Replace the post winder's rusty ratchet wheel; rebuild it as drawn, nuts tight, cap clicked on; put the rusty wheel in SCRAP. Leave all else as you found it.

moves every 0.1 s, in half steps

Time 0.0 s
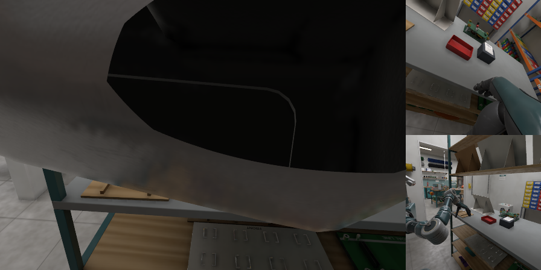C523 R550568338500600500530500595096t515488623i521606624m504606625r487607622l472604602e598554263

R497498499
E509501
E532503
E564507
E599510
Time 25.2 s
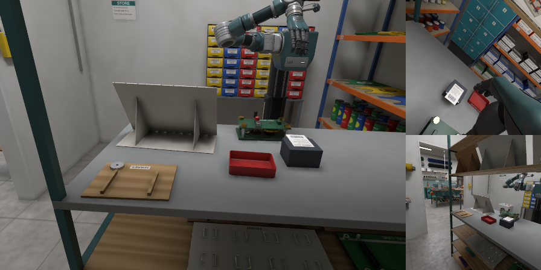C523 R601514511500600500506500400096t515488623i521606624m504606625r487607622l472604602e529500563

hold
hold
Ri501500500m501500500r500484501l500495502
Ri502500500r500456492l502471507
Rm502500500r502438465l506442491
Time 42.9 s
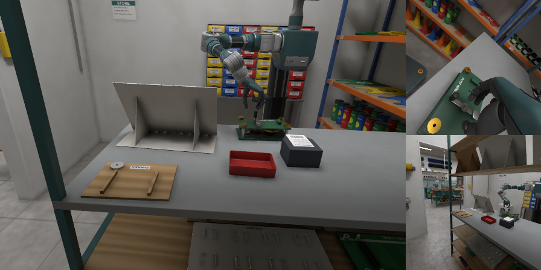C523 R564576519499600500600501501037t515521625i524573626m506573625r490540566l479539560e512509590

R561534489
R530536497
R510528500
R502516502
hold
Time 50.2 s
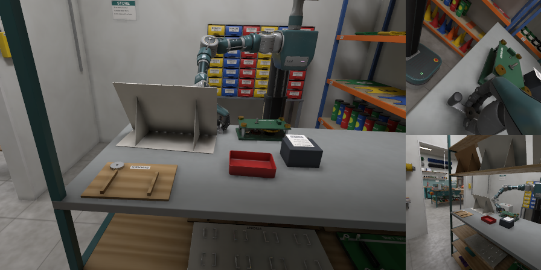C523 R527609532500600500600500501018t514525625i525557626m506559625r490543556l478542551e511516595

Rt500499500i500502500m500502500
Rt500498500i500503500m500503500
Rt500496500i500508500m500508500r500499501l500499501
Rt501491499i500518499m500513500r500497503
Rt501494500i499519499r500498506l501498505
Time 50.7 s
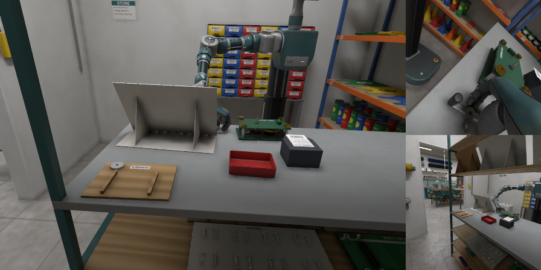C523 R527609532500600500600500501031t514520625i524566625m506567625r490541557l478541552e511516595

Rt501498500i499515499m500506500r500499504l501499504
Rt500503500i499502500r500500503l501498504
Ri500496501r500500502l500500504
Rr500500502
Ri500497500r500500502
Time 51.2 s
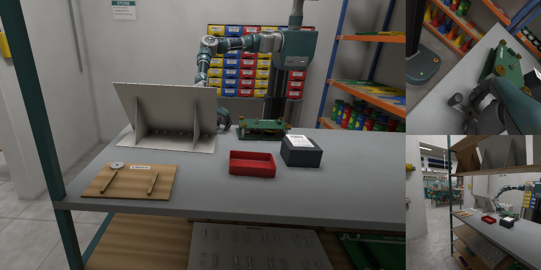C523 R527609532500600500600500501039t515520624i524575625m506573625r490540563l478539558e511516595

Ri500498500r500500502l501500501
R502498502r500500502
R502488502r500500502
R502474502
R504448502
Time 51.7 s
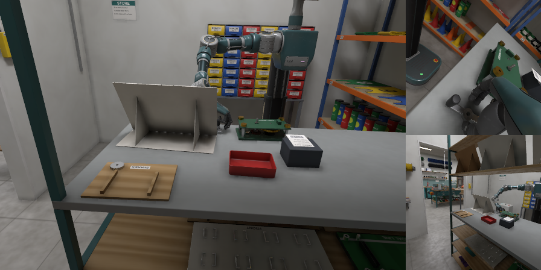C523 R527606532500600500600500501038t515520624i524573625m506573625r490540566l479539559e511515597

R504428502
R510414500
R520414497t500502500i500499500m500499500
R547428486t500504500i500498500m500498500
R573446476500502498500t500501500i500499500m500499500
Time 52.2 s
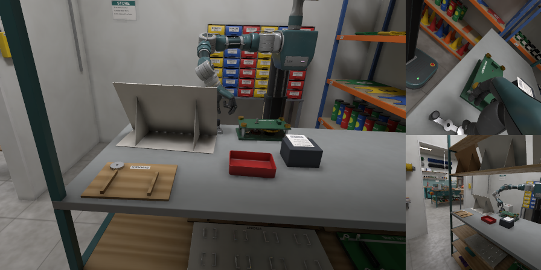C523 R534586530499600500600501501034t515522624i524572625m506572625r490540566l479539559e509512603

R596470467500504498500
R604488465500504500500
R608498465500504500500
R608500465500504500500e515496445
R608500465500504500500e519494443
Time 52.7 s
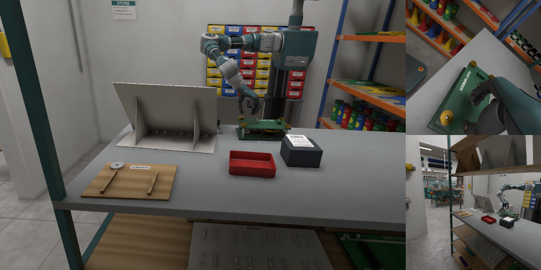C523 R560584520499600500600501497035t515522624i524572625m506572625r490540566l479539559e511511593

R608496463498504498500e523496439
R608498465498506498500e527500437
R608498465e533500432
R608500465498504500500e537500432
R606498465498504500500e544498428
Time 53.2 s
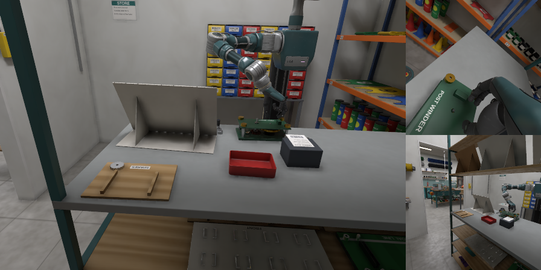C523 R588584511499600500600501493035t515522624i524572625m506572625r490540566l479539559e520511575

R598498469500504500500
R581500474
R551508484498502500500
R522516495
R506512502
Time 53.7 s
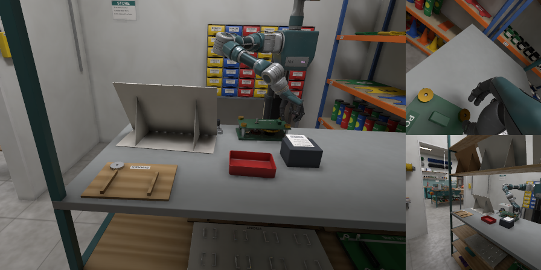C523 R602586506499600500600501491035t515522624i524572625m506572625r490540566l479539559e528511564

hold
hold
R502506500
R500512498
R498522498
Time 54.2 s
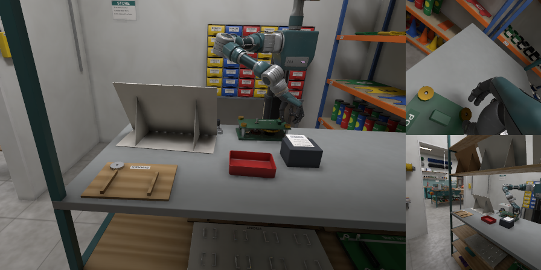C523 R602588505499600500600501491035t515522624i524572625m506572625r490540566l479539559e528512563

R498526500t500502500i500497500m500497500
R502524502t500504500i500495500m500495500
R502516502t500504500i500495500
R502508502t500504500i500495500m500495500
R502502502t500504500i500496500m500496500
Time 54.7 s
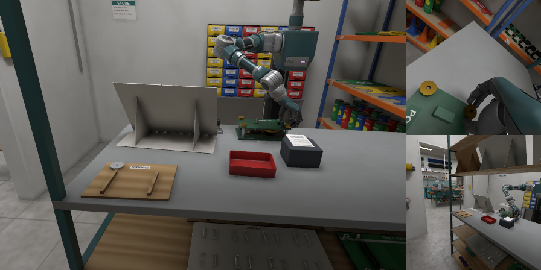C523 R602593505500600500600500491025t515525624i524566625m506566625r490540566l479539559e529514563

Rt500499500i500499500m501500500
Rt501511497i499496498m500496498r500500499l500500499
Rt502522493i499490497m500491496r500500497l500500497
Rt502519495i499492498m499493497
Rt502524492i499490497m499491496r500500497
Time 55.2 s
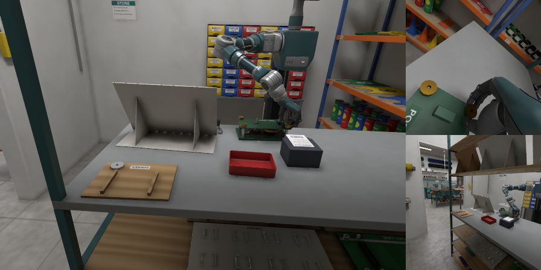C523 R602593505499600500600501491020t516528624i524563625m506563624r490540563l479539556e529514563

Rt502527490i498488496m499489495r500500497l501501498
R504498502500492500500t502528489l501501498
R504498502500454500500t502531488i498485495m500486495r500500497l501501498
R504498502500414500500t502528489i498486495m500487495r500500497l500500498
R504500502502390500500t501524492i498488496m500489496l500500498
R504500502502384502500t501520494i498491497m500492497r499501498l500500498
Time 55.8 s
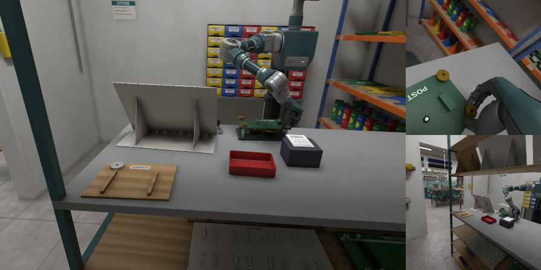C523 R602593505500600500591500541019t516529624i524562625m506563624r491540559l479540553e537518555

R504498502500384502500t500516496i499493498m500494498
R504500502500384502500t499513497i499495499m500495499r500501499l500501499
R504500502502384502500t499511497i499496499m500496499r500501499l500501499e591496450
R504500502502384502500t498508498i499496499m500497499
R504500502502384502500t498507498i500497499m500498499r500501499
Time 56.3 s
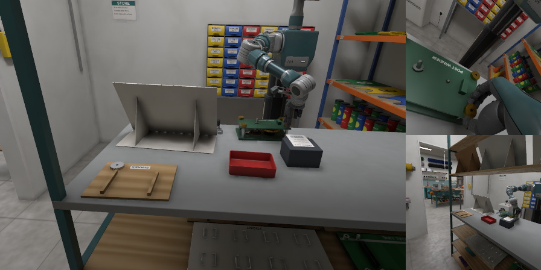C523 R602593505500600499512501599020t516528624i523564625m507563625r490541557l478541551e558518542

R504500502500384502500t498506498r499502500
R504500502500384502500t498508498i499495499m500497499
R504498502500384502500t498511497i499493498m499495498
R504498502500384502500t499517495i498490497m499492497e512468495
R502500500500384502500t500517495i498488496r500500499
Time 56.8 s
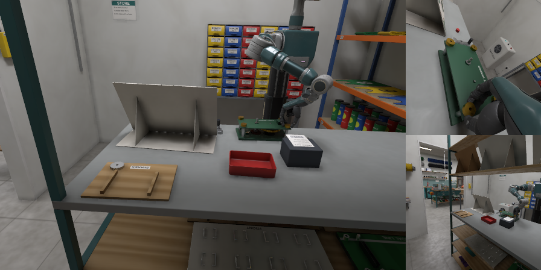C523 R602592505501600500421501562017t515531623i524566626m505560624r489543557l478541551e566512538

R498500496500382502500t500513496i498485496m501497499
R498500496498382502500t498510497i499488497m501499499
R502500496498384500500t501508498
R504500496498384500500t504507499i499492498
R506500496500384500500t505505499i499493498m501497499
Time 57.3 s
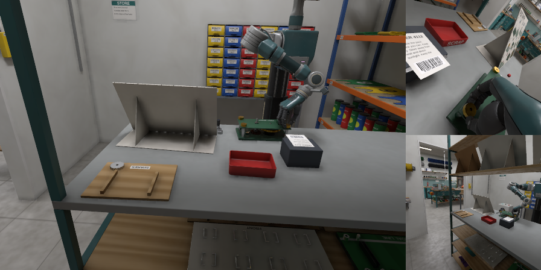C523 R601593506500600500407500464018t511531623i524565626m506562624r490543556l478541551e559504541

R506500498500382500500m501498499e426484539
R508500498498382500500t506504499i499494498e412494550
R508500500498384500500i499493498m500498500e403514561
R510498502500384500500t506508499i499492498e396530575
R508498502500384500500t506513497i498491498m500495499e404528579
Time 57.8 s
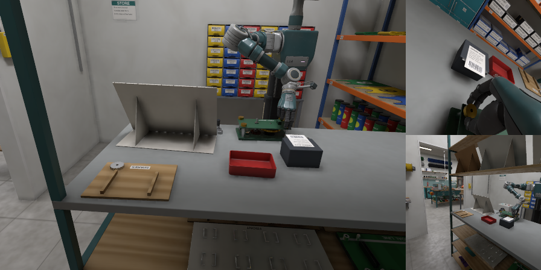C523 R601593505499600501482501402020t513528624i524563625m506563625r490543556l478541551e538504554

R506498504498386498500t506515496i498491497m500494498
R508500506498394498500t504512497i499493498m500496498
R508498504t501505499i500497499m500499499
R508498504498496498500t499499500i501500500m500501500e485516513
R508498504500552498500t500499500i500501500m500502500
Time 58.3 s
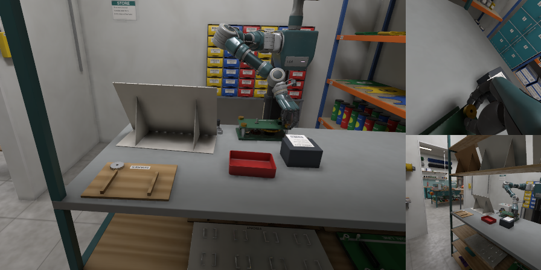C523 R602593505499600500544500410021t512527624i523563625m506562625r490543556l478541551e529503563

R504498504500588498500t501499500i500503500m500503500
R504498502498606498500t501499500i500503500m500502500
R502500502498612500500t501496500i500505500m500504500r500500501e557528445
R502500502500612500500t501496500i500505500m500506500r500498504l501498503e575514436
R502500502500612502500i500504500m500506500r500499503l500498505
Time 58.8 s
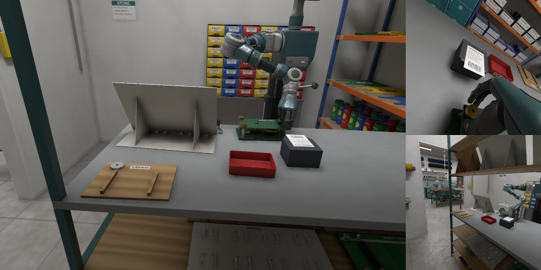C523 R602593505501600500458501409031t513523624i523569625m506569625r490542558l479541552e539512553

R502498502498612502500t501499500m500503500r500497504
R500500504500612502500t501500500r500498504e572530457
R500500504500612500500m500499500l501500502e570522463
R502500504500612500500t501500500l501500502e570494465
R502498502500612502500m500499500r500500502e574466466
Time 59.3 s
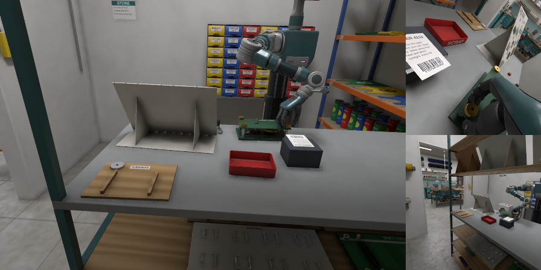C523 R602593505501600500401501485034t515522624i524571625m506572625r490539563l479539557e557516542

R500496502500610502500l500500502e559468475
R500496502500612500500r500500502e543484484
R500498502500612500500r500501501
R502500502500610498500r500501501
R504504508500610498500
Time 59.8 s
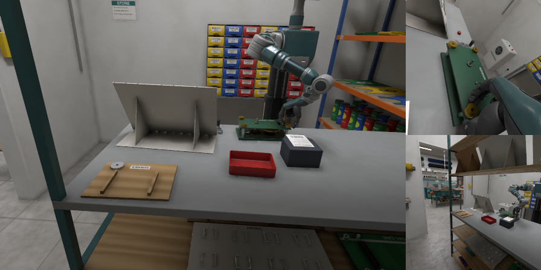C523 R602592504499600499434500575033t515522624i524571625m508570624r490540565l478539559e567513538

R503506512500610498500
R500504506500612500500
R498502502498612498500i500501500
R498500502498610498500
R500498502498610498500
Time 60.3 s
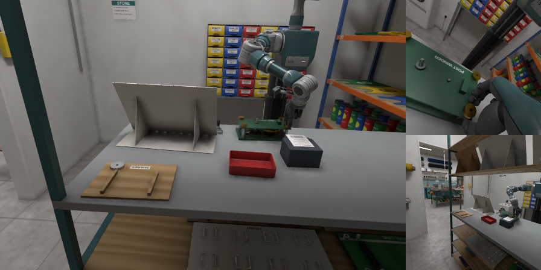C523 R602593505499600500526500596034t515522624i523571625m506571625r490540566l478539559e556519543

R500498502498610498500
R500500502498610498500
R500500502498610498500
R500498502498610498500
R500498504498610498500t500501500i500499500m500499500
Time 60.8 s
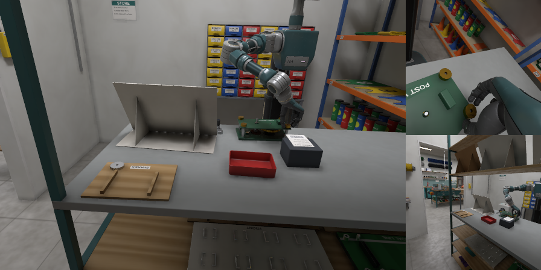C523 R602593505499600500595501531034t515522624i523571625m506571625r490540566l478539559e535519557

R502498504498600498500t500505500i500496500m500495500
R504498502498586498500e462466538
R504498502498574500500t500504500i500496500m500495500
R504498502498548500500t500504500i500496500m500496500
R504498504498520498500t501510497i500496499m500496498
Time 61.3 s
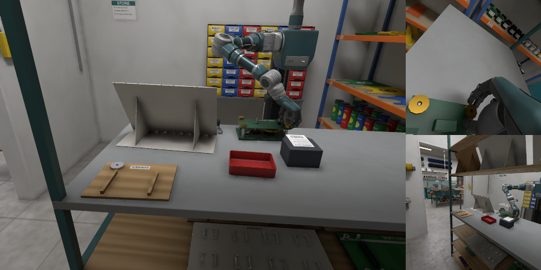C523 R602593505499600500592501461025t514526624i523566625m506565625r490540566l478539559e526512566

Rt503527490i499489496m499489495r500500497l501500498
Rt506540481i498483493m499483491
R506498502500496500500t505534485i498485495m499486494r500500497l501501497
R506498502500470502500t506535484i497483494m499484493r500500497
R506498502500440502500t506533486i497484495m499486494l501500498
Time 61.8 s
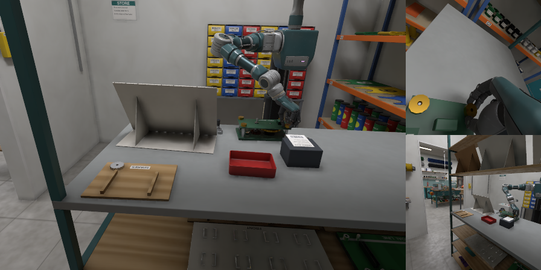C523 R601593505499600500594501465017t514530623i524564624m505562624r490540562l479540556e526513566

R506498504500420500500t505528489i498486496m500488496r500500497l500500498
R504498504502404500500t503524492i499489497m501492497l500500498
R504498504502390500500t501519494i499492498m501495498r500501497l500500498
R506500504502384500500t500513496i499494498m501496498r500501497l500501498
R506500506500386500500t500509498i499496499m500498499l500501498
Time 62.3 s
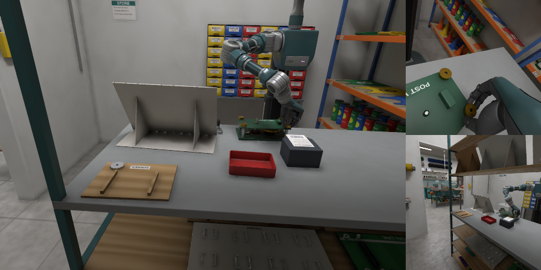C523 R602592504500600500587500549019t515529624i524564625m506562624r490541558l479540553e539519554

R504500506500386502500t500507498i499498499m500499499r500501498l500501498
R504498504502386502500t500509498i499497499m500499500
R504498504502384502500t500512497i499495499m500498499r500501499l500501499
R504498504502384502500t500518495i499492498m500494498r499502500
R504498504502386502500t500521493i499490497m500492497
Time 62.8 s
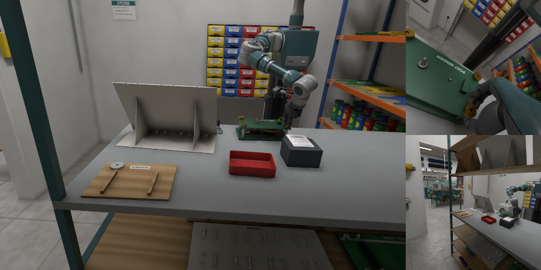C523 R602592505500600499504501600019t515529624i523565625m506563624r490542556l478542551e559519542

R504498504502386502500t500521493i499488496m500491497r500501500e551476478
R502498504500386502500t500520494i499489497
R502498502500386502500t500518494m499493497e527464487
R504498502500386502500t500517495i498490497m499493498
R502498500500384502500t499514496i498492498m500496499
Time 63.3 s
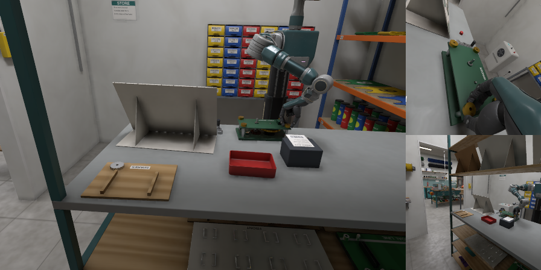C523 R602592505500600500418500557017t516531624i524566626m505560624r490543556l478542551e567511538

R500500498500384500500t497510498i498491498m501499500
R500500498500384500500t497506498i499492498m501498499
R502500498500386500500t500504499i499494499m501498499
R504500498500386500500t502503499i500496499m501499499
R506500500498386500500t503502500i500497499r500499501l501499501
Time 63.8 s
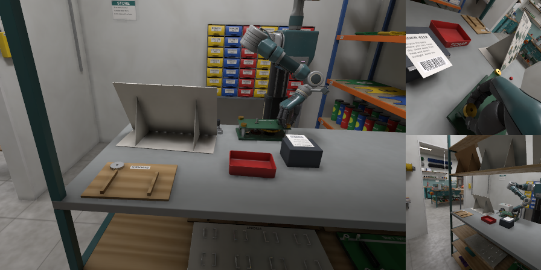C523 R601592505500600501408500460019t511530624i524565626m506563625r490543556l478542551e559503542

R506500500498384500500i500496499m500499500r500499502l501499502e428486539
R506498500500384500500t504505499i499495498m500497499e416502550
R506498502500386500500t503509498i499494498m500495499r499500500e399516565
R506498504500386500500l500501499e396532577
R506498504498388500500t504511497m500495498r500501498e412530576
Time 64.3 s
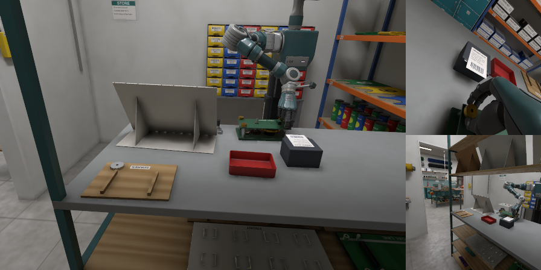C523 R601593505499600501487501401020t512529624i524564625m506563625r490542558l479541552e537504555

R506500504498392498500i499494499
R506500504500402498500t503508498i499495499m500496498
R506496502500448498500t501503500i500498500m500499500r499500500
R506496502498504498500t500499500i500500499m500501500r499499501e490516510
R506498504500556500500t500499500i500502500e500544496
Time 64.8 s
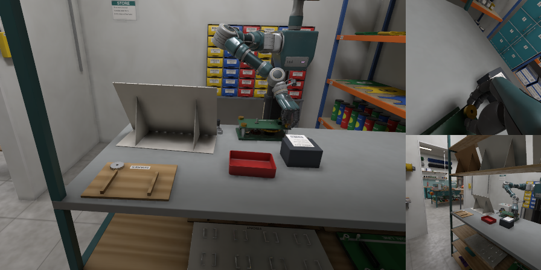C523 R602592505499600500544500410022t511526625i523563625m506563625r489543557l478542551e528503564

R502500504500592500500t501500500i500503500m500502500
R502500502500610500500t501499500i500504500m500502500
R502500500498614500500t501496500i500506500m500506500r500500501l500499501
R502500502498614500500t502496500m500506500r500500503e575516436
R500500502500614500500m500505500r501499504l501498503
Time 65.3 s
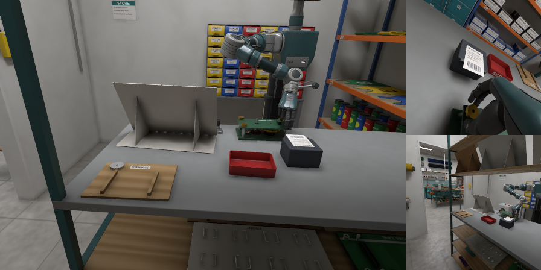C523 R602592505501600500457500410032t513523624i523570625m506571625r489542558l478541552e540512553

R500498502500612502500t502499500m500501500l501497504e581516446
R500500504500612502500r500500502l501499505
R502498504500614502500r500500502l500500504e570522463
R502500504502614502500r500500502e572496465
R502500504502612502500r500500502l500500502e572466467
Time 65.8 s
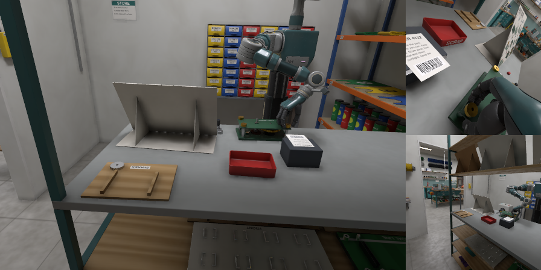C523 R602593505501600500401501487034t514522624i523571625m506572625r490541563l478539558e558516542

R502496502500612502500r500500502e559470475
R500496502498612502500r500500502e539488486
R500496504500612502500
R500496504502610500500r500499501
R504502510502610498500r500499501
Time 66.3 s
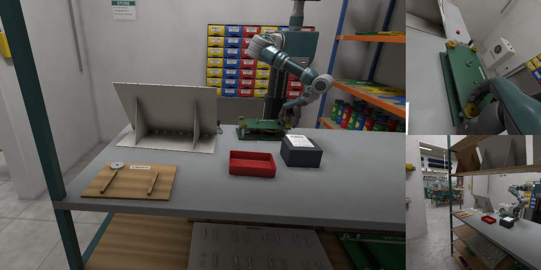C523 R602591504499600500435500576033t515522624i523571625m508570625r490541565l478539559e566514538

R504506510500612498500
R500502504498612500500e463520516
R500500504500612500500i500501501
R500500504500610500500
R500502504500610498500
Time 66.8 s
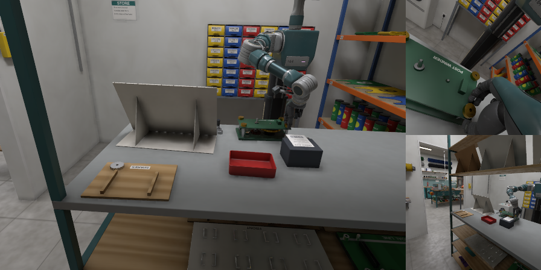C523 R602592505499600500528500596034t515522624i523572626m506571625r490540566l478539559e556519543

R500498504498610498500
R500498504498612498500
R500498504500612498500
R502498504500610498500
R502498504498608498500t500502500i500497500m500498500
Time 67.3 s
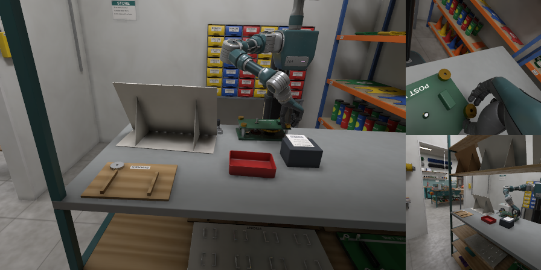C523 R602592505499600500596501529034t515522624i523572626m506571625r490540566l478539559e535518557

R502498504498598498500t500505500i500494500m500495500
R502498504498586498500i500494500e464470536
R504498502498572500500t500505500i500495500m500495500
R504498502498544498500t501504499i500496499m500498499
R504498504500518498500t502518495i499491497m500492497r500500498l500500498
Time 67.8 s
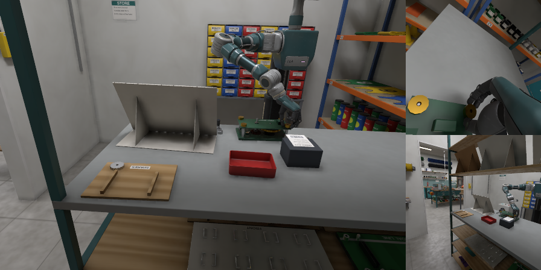C523 R602592505500600500592500460024t514526625i523564626m506565625r490540566l478539559e526511566

Rt504531488i498486494m499487494r500500497l501500497
Rt505531488i498485495m499488495
R506498504500494500500t505528489r500500497l501501497
R504498504500468502500t505526490m500491496r500500497
R504498502500438502500t505523492i498488496m500493497l500500498
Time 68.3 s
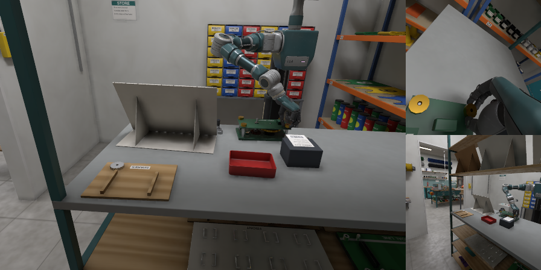C523 R601592505499600500594501466018t513530624i524563625m505562623r490540562l479540555e526512566

R504498504500418500500t504518494i499490497m501495498r500500497l500500498
R504500504500402500500t503514496i499492498m500497499l500500498
R506500504502392502500t502511497i499494498m500498500r500501497l500501498
R506500504502388502500t502508498i499495499m500499500l500501498
R504500504502386502500i499494498r500501498
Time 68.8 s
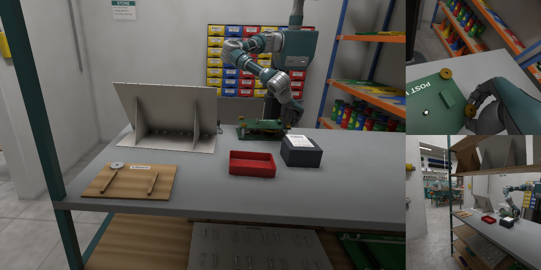C523 R602592505500600499586500551019t515528624i523563625m506562624r490541558l479541552e540519553

R502500504502386502500t501509498l500501499
R502500504500386502500t500511498r499501499
R502498504500386502500t500514496i499493498m500498499
R502498504500388504500t500515496i499492498r499501499
R502500502500388504500r500502499
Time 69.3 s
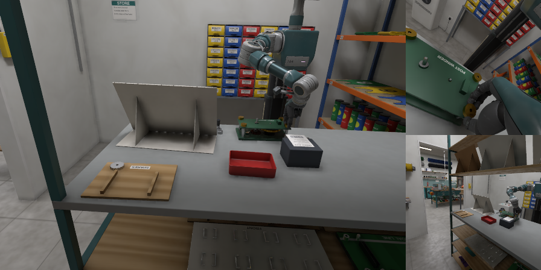C523 R602592505501600500502500600019t515528624i524564625m506562624r490542556l478542551e559519542

R502500502500386504500t500513496i499492498e551476478
R502498502500386502500
R502498500500386502500t499511497e525460489
R502498500498386502500
R502498500498386502500
